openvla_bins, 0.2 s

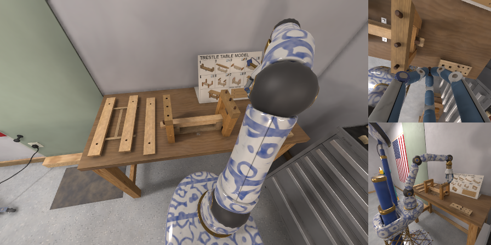R 316 -122 615, 1 63 78, 99 9 -9, 5, tips 0 -10 147, 9 5 147, -10 5 147. Base. Camera 642, 0 -63 -77

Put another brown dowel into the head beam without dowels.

92 117 119 128 117 113 0 128 128 128 128 128 128 128 128 128 128 128 128
